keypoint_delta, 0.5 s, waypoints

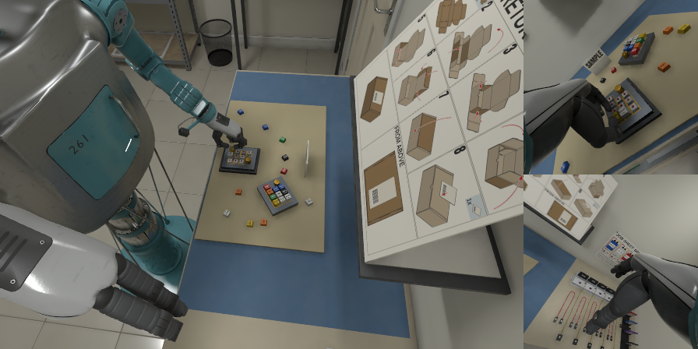R -142 289 69, 0 100 0, 95 0 -32, 96, tips 15 -12 123, 21 106 124, 4 106 125. L -121 773 629, 0 100 0, -100 0 9, 5, tips 17 -33 106, 18 -61 108, 6 -43 74. Base. Camera 818, -3 83 56, 100 3 0

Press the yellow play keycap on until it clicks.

L502503501503501500493501501t500496499i501506499m500500500
